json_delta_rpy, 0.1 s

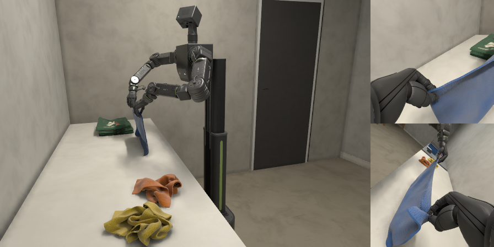R 424 -261 1044, 1 3 -100, 31 95 4, 0, tips 12 43 100, 18 54 106, 4 44 103, -11 43 103, -23 44 92. L 432 113 1059, -5 -36 -93, -98 19 -2, 0, tips 14 -37 104, 19 -46 107, 3 -42 106, -11 -38 102, -24 -40 92. Base. Camera 617 1641 1372, -29 -93 -24, -95 30 -2

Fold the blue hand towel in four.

{"right": {"position": {"x": 9.3, "y": -0.1, "z": -8.2}, "rotation": {"roll": -0.5, "pitch": 0.2, "yaw": -1.4}}, "left": {"position": {"x": 11.1, "y": -0.1, "z": -9.0}, "rotation": {"roll": 0.4, "pitch": 1.2, "yaw": -0.2}}}
